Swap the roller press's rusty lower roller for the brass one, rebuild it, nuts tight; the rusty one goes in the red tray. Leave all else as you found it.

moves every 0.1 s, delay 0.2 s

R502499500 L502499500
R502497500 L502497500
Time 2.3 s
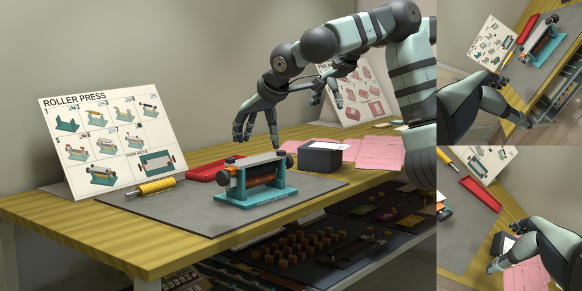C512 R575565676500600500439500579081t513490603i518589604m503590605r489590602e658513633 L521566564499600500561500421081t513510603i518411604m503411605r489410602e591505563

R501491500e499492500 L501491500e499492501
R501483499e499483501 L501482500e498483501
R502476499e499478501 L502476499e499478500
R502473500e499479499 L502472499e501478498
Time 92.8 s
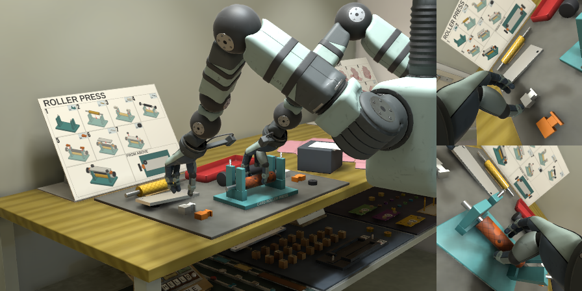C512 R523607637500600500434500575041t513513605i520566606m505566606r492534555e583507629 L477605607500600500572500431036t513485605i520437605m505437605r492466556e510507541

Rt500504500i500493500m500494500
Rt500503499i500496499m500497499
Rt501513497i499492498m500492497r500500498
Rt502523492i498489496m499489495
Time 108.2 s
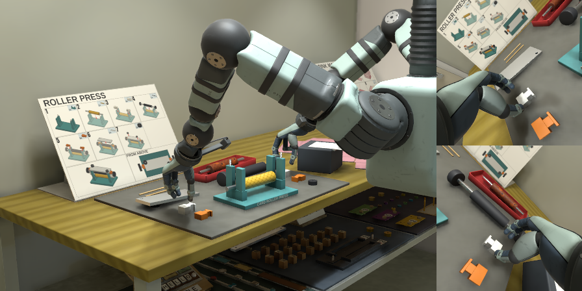C512 R548608688490599490428500569037t512515605i520564606m505564605r492534555e622511667 L477608607509599510572500431036t513485604i520436605m505436605r492466556e504514532

hold
hold
R502504500 L502503499
R502509500500499500500 L503508499500499500500
R502515500 L503513499500498500500
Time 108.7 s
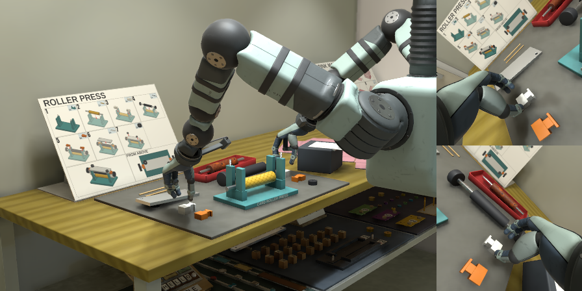C512 R548608688490599490428500569037t512515605i520564606m505564605r492534555e622511667 L477608607509599510572500431036t513485604i520436605m505436605r492466556e504514532

R502519500 L502516500
R502516500 L501514500
R501511499t500502500i500497500m500498500 L501510499t500498500i500502500m500502500
R501505499t500506500i500494500m500495500 L501504499t500495500i500505500m500505500
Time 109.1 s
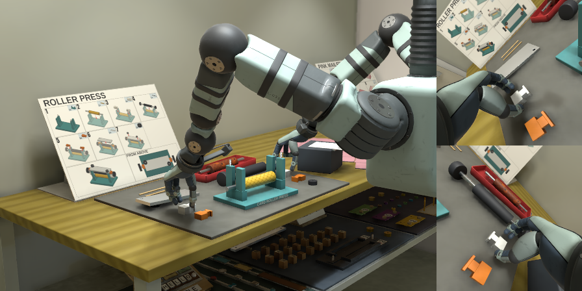C512 R549614688490599490427500569037t512515605i520564606m505564605r492534555e620515669 L478613607509599510573500432036t513485604i520436605m505436605r492466556e503517534

R501501499t500509500i500491500m500492500 L501501499500499500500t500492500i500508500m500508500
Rt500508500i500494500m500492500 Lt500490500i500508500m500510500
Ri500493500 Lt500496500m500505500
Rt500501499i500498499m500499499 Lt500500499i500501500m500501500
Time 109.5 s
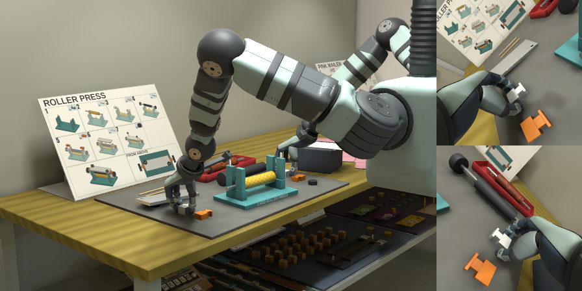C512 R549617688490599490427500569026t513520605i520558606m505559605r492534555e619517669 L478616607509599510574500432027t513480604i520441605m505441605r492466556e502518535

Rt501507498i499496499m500497499r500500499 Lt500494498i499503499m500502498r500500499
Rt501514496i499494498m500495498r500500498 Lt501487496i499505498m500505497r500500497
Rt502517495i499492498m500493498r500500497 L501499499t501484496i499507498m500507498
Rm500493497 Lm499506498
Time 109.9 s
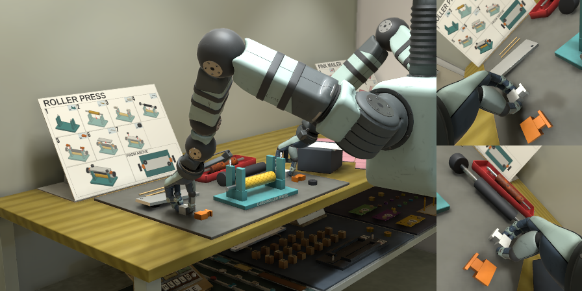C512 R549617688490599490427500569021t512522605i520555606m505556605r492534555e619517669 L478616607509599510574500433021t513478604i520444606m505444605r492466556e502518536

Ri498491497m500492497r500500498 Li499507498m499507498r500500498
Rr500500498 Lr500500498
Rr500500498 Lr500500498
hold
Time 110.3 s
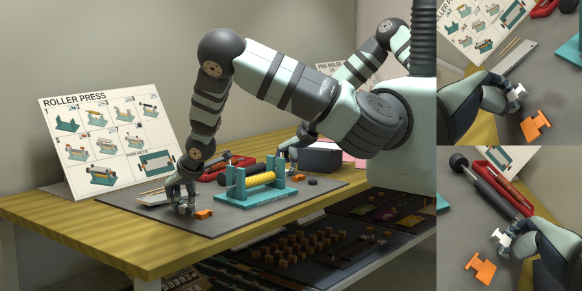C512 R549617688490599490427500569019t513523604i520555606m505555605r492534552e619517669 L478616607509599510574500433019t513476604i520445605m505445605r492466553e502518536

R501499500r500500498 Lr500500498
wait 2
Rr500501498 Lm500507497r500499498
hold
R501497499 L501497499
R501492499 L501492499
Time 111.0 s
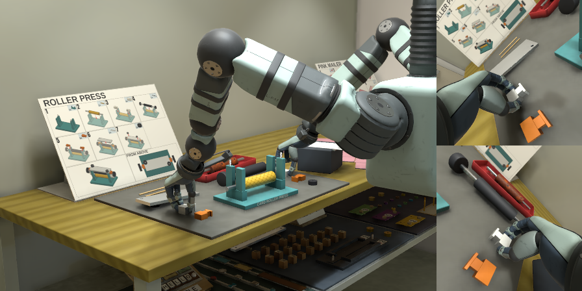C512 R549617688490599490427500569019t513523604i520555605m505555605r492534548e619517669 L478616607509599510574500433019t513477604i520445605m505445605r492465548e502518536

R501482498r499501499 L502484500r500499499
R501471495 L503475501501501500500
R500463491500501500500e510480489 L507467502
R498457485500502500500e509477485 L511461504500502500500
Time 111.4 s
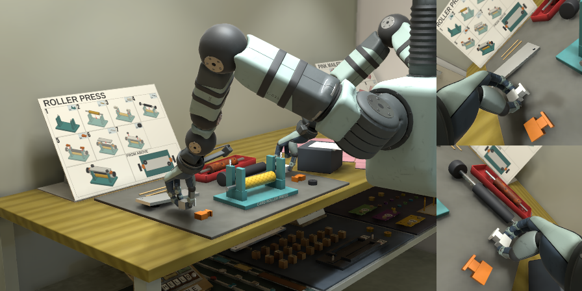C512 R549612688490599490427500569019t513523604i520555605m505555605r491535547e621514668 L478611607509599510574500432019t513477604i520445605m505445605r492464547e503516535

R497455481500503500500 L515457507500503500500
R497457478 L516457508500503500500
R495464472500502499500 L521463510500503500500
R493474463500503499500 L529472513500503500500e514485505
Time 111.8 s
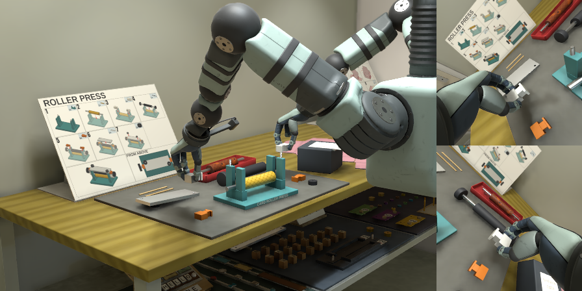C512 R548594681489599490430500571019t513523604i520555605m505555605r491536546e625504662 L483594610510599510571500430019t513477604i520445605m505445605r492464547e509507531

R492485457500503500500 L534482516500503500500e512488511
R490493455500503500500 L537491518500503500500e511490518
R491500459 L534499516500502500500e509494520
R494504466500501500500 L528505513500502500500
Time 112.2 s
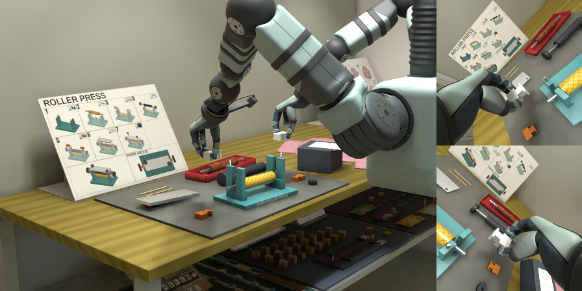C512 R544584665489599491433500574019t513523604i520555605m505555605r491536546e623494651 L495584616510599510568500427019t513477604i520445605m505445605r492464547e516500532

R496507477 L518508508
R498510488 L509509504
R500509496 L503507501
R501504499
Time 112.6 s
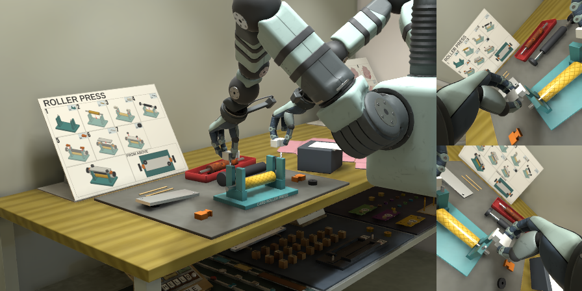C512 R541586653489599491434500575019t513523604i520555605m505555605r491536546e615492643 L506586621510599509566500425019t513477604i520445605m505445605r492464547e519498540

hold
hold
hold
hold
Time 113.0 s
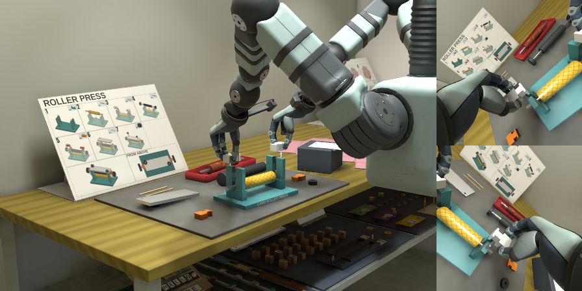C512 R541588652489599491434500575019t513523604i520555605m505555605r491536546e613492643 L506588621510599509566500425019t513477604i520445605m505445605r492464547e519498541

Rt501516495i500492498r500501500
hold
hold
R501501501 L502501499
R501503502 L502502500500501500500
